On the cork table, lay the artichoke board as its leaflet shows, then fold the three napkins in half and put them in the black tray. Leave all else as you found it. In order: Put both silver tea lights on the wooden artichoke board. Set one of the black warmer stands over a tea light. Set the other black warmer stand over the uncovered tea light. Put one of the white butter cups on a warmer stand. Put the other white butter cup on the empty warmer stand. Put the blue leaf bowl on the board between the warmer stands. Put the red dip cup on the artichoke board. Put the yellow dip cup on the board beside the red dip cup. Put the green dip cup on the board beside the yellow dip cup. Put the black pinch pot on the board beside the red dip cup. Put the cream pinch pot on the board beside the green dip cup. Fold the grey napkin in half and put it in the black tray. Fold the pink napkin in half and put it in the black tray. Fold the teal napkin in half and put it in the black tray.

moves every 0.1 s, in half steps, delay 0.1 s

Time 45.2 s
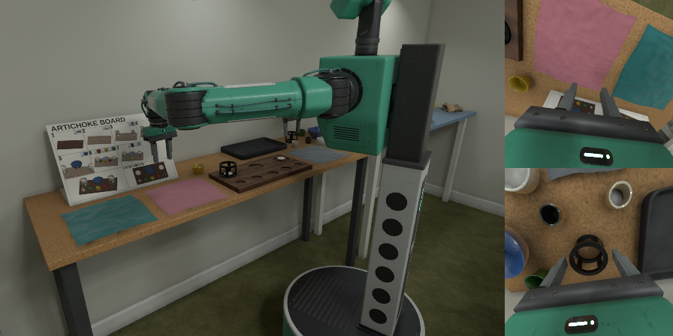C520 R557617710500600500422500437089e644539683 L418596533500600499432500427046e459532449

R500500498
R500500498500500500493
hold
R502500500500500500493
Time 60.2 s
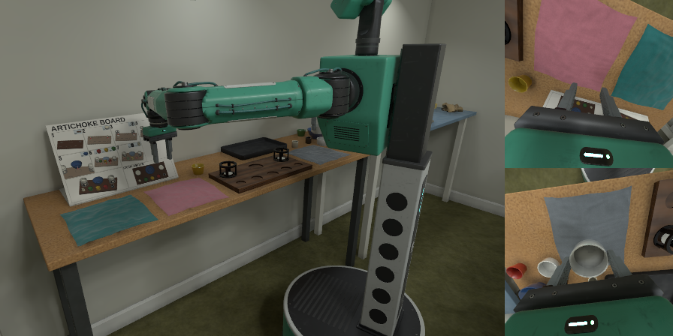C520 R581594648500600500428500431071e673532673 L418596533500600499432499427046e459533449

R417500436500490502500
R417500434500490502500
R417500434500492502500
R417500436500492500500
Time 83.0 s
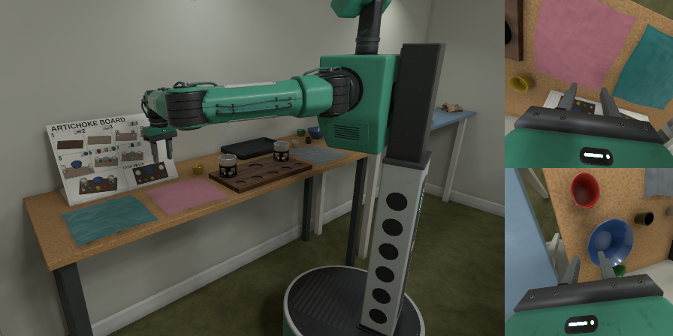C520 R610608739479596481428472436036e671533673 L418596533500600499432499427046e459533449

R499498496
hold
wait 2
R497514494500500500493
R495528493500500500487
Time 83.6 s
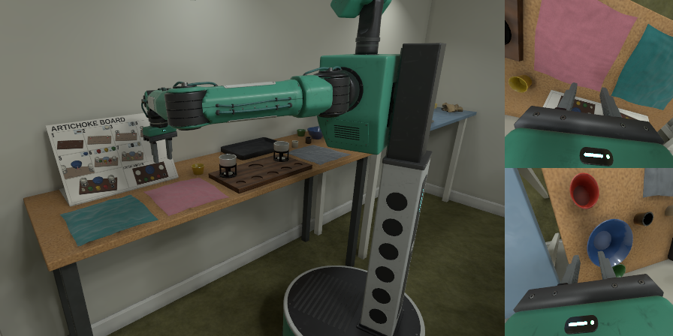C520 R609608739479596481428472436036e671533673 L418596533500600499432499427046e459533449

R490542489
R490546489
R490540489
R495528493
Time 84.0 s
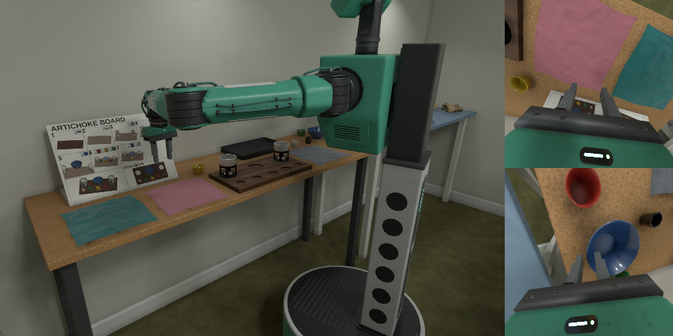C520 R608616737479596481428472436023e670535674 L418596533500600499432499427046e459533449

hold
R500504498
hold
R502500498500500500477
R502500498
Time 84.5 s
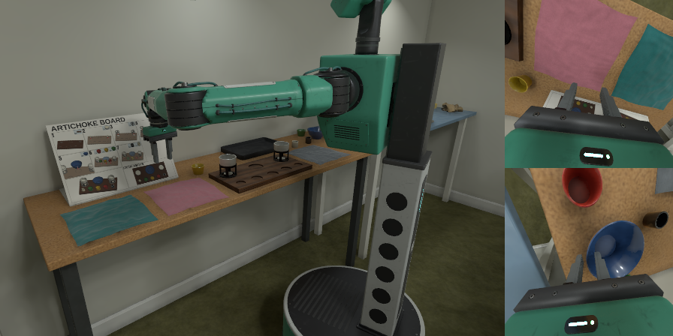C520 R607619737479596481428472436023e669536675 L418596533500600499432499427046e459533449

hold
hold
hold
hold
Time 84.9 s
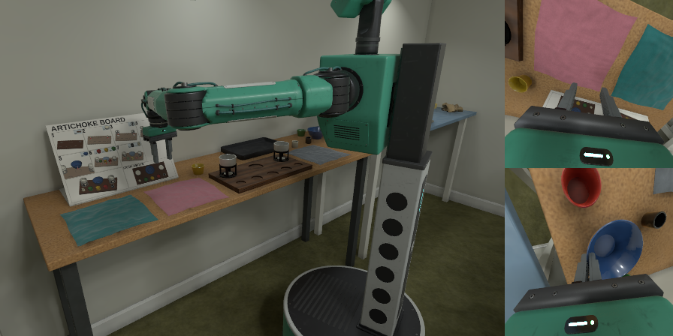C520 R607619737478596481428471437003e669536675 L418596533500600500432500427046e459533449

R502494498
R502484498
R502468498
R500456498
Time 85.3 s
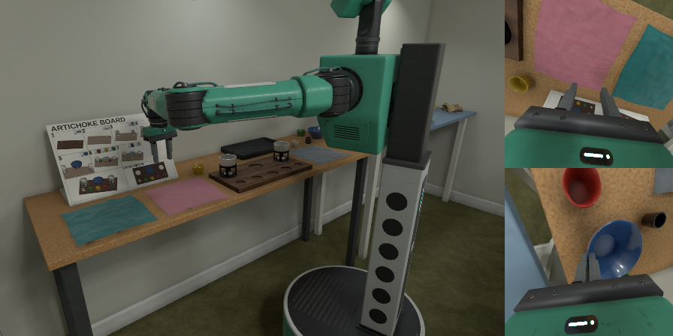C520 R607618737479596481428472437003e669535674 L418596533500600499432499427046e459533449

R500442498
R499434496
R495426493
R488426488
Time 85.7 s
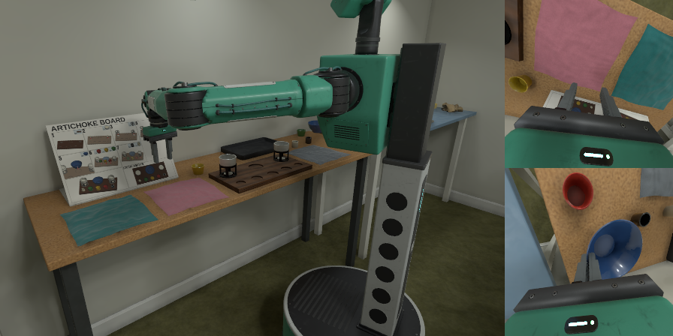C520 R607606737479596481428472436003e672533673 L418596533500600499432499427046e459533449

R472432474
R458448462
R446468452
R441484446
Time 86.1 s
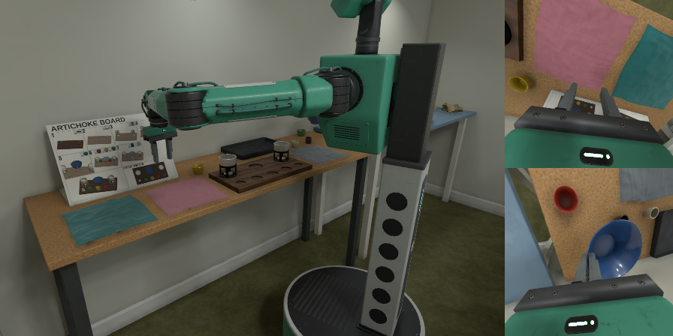C520 R602593732479596481428472436003e674531672 L418596533500600499432499427046e459533449

R437494443
R437496445500498502500
R437498445500494502500
R439498445498492502500
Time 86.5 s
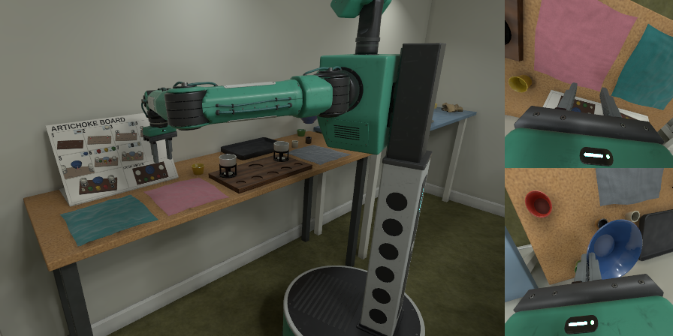C520 R589591722479596482428472436003e673531673 L418596533500600499432499427046e459533449

R437496443498492500500
R437496443500492500500
R437496443500490500500e466504517
R439496445500488502500e464504516
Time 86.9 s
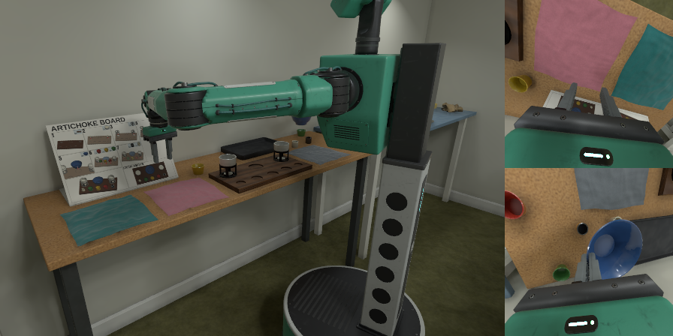C520 R576590710480596480432472432003e668533675 L418596533500600499432499427046e459533449

R439496445498488502500e462506516
R439498445498488500500e458508517
R438498443500486500500e452508518
R438496443500486500500e446504518
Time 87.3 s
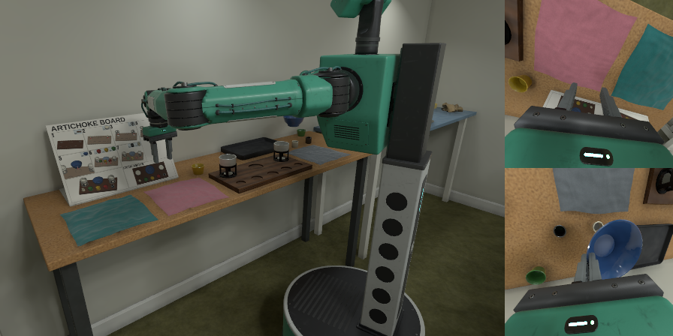C520 R563590699482596478438472427003e661534678 L418596533500600499432499427046e459533449

R439496445498486502500
R439496445498486502500
R439498445500486502500
R439498445500486500500
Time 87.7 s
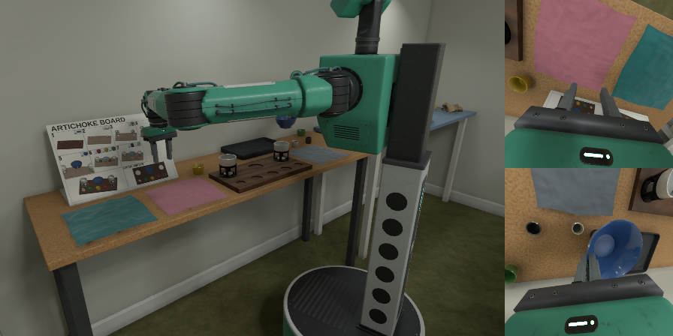C520 R550589687484596477446472421003e651535681 L418596533500600499432500427046e459533449

R439496445498484500500
R438496443498484500500
R440498440500486502500
R444498440500486502500e436498506
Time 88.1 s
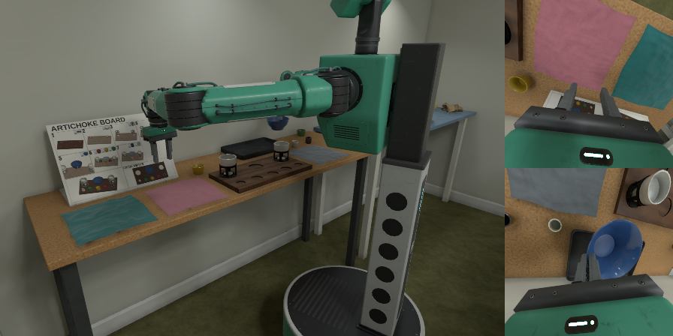C520 R537588676487596475455472415003e637538684 L418596533500600499432500427046e459533449

R448498437500486502500
R450498437500486500500
R453500432498486500500
R455500430498486500500
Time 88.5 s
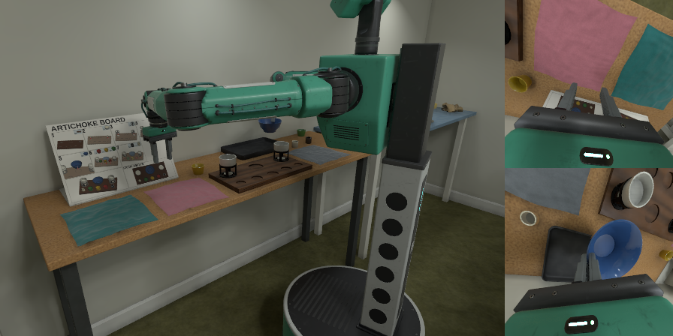C520 R525588663489596474464472411003e625538685 L418596533500600500432500427046e459533449

R460502427500488500500
R464502427500488500500
R470502424498488502500e446504492
R474502421498490502500e444498490
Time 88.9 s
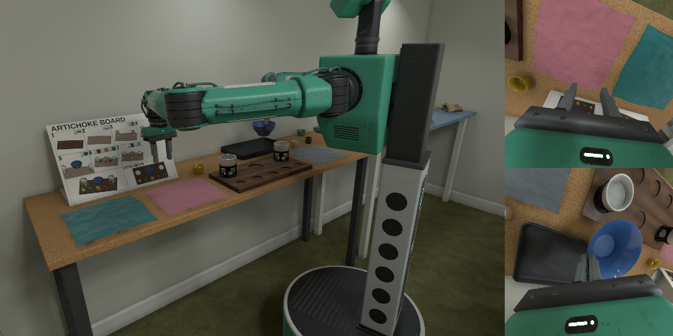C520 R516588648492596473473472408003e612540683 L417596533500600500432500427046e459533449

R478504421500492500500
R481504420500492500500
R483506420498492500500
R485506419
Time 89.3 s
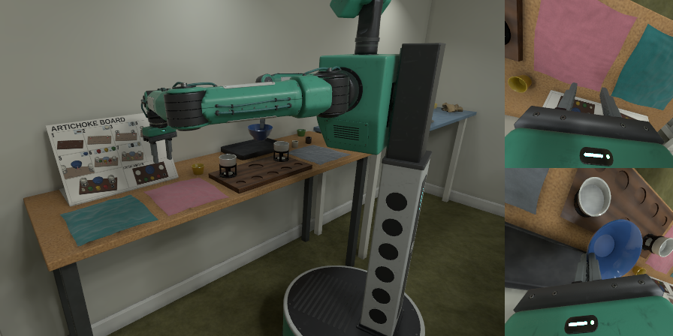C520 R511589632494596473479472406003e601540681 L417596532500600500432500427046e459533449

R485506419
R485506419
R486516421e448508480
R489530431e452510479
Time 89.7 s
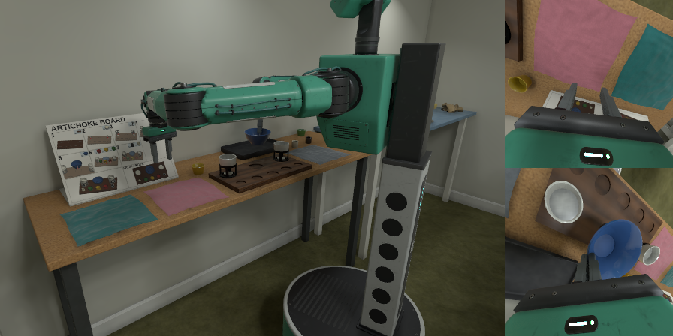C520 R507590615494596472481472406003e591543678 L417596532500600500432500427046e459533449

R493546453
R498558476
R501558492
R504550499
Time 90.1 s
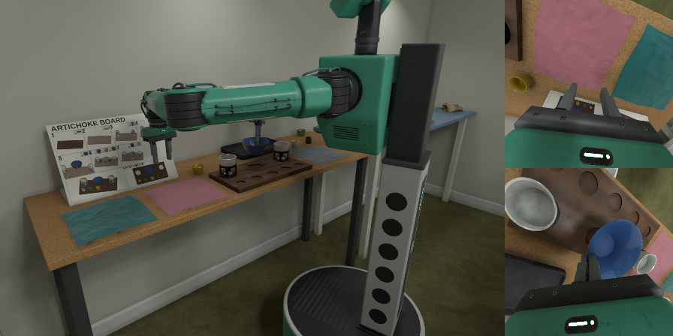C520 R505599604495596472481472406003e584547675 L417596532500600500432500427046e459533449

R504538501
R502528502
R502516500
hold
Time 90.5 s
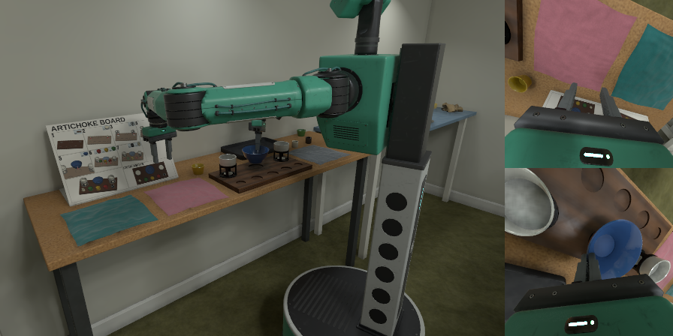C520 R505608604494596472481471406003e585551674 L417596532500600500432500427046e459533449

hold
R504498501500498500500
hold
R502504500
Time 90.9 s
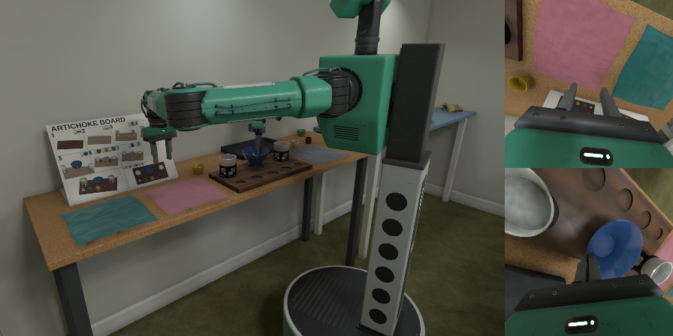C520 R505608604495596472481472406003e585552674 L417596532500600500432500427046e459533449

R502510500498500500500
R504512499496500501500
R504512499
R504512499496502499500
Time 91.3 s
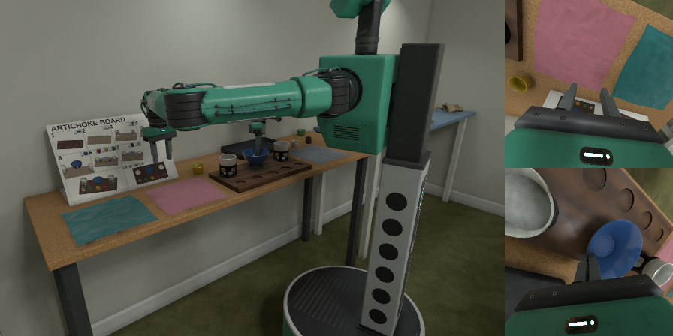C520 R506610604495595471482470406003e585553674 L417596532500600500432500427046e459533449

R504512499494500499500
R504510499
R502506500
R502504500
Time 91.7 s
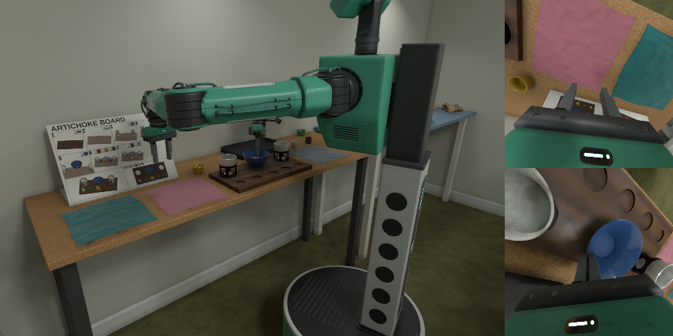C520 R506612604495595468481468407003e586555673 L417596532500600500432500427046e459533449

hold
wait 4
R504500501
R505502503
R504502501
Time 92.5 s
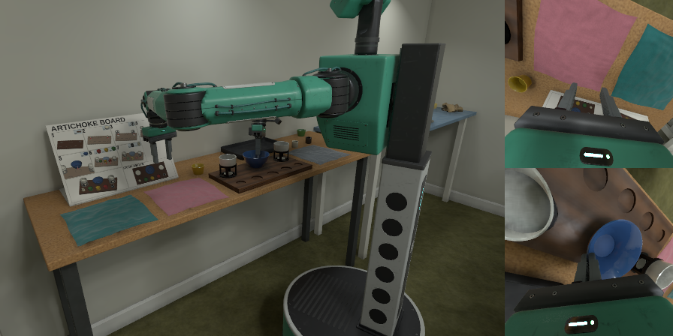C520 R506613604495595469481468407003e586555674 L417596532500600500432500427046e459533449

hold
hold
R502500498
R499500496
R499502496
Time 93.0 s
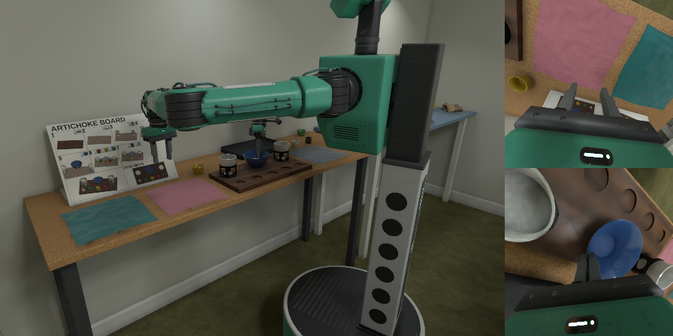C520 R506613604495595469481468407003e586555673 L417596532500600500432500427046e459533449

R500504498
R502506500
R504508501
R504508501
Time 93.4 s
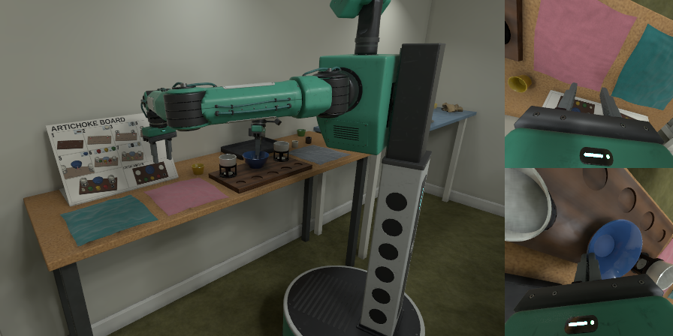C520 R505614603495595469481468407003e585555673 L417596532500600500432500427046e459533449

hold
R502502500
hold
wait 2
R502502500500500500519
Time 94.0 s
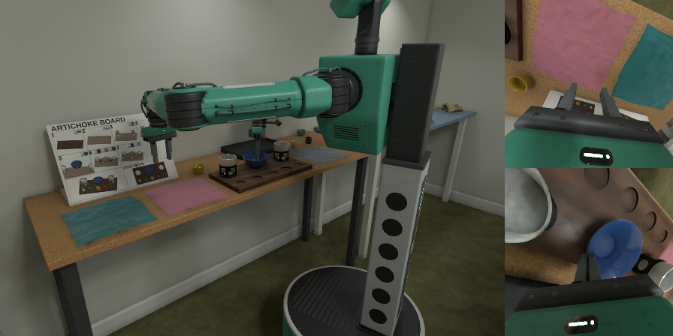C520 R506615604495595469481468407003e586556673 L417596532500600500432500427046e459533449

hold
hold
hold
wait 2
R505486505 L505500503500500500503
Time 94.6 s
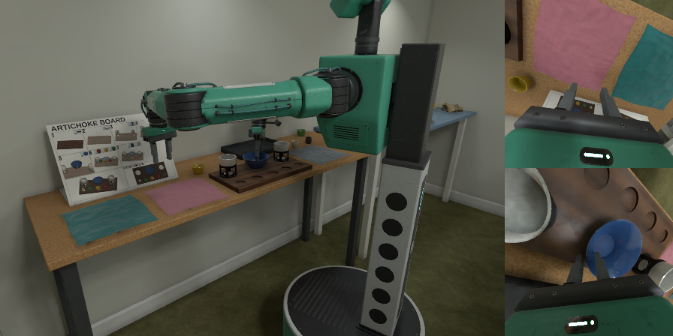C520 R505615603495595469481468407022e585556673 L417596532500600500432500427046e459533449

R506468511e503476508 L507500509500500500505
R505450517e506466511 L508500513
R506436523e508460513 L511502517
R515428534 L511504521
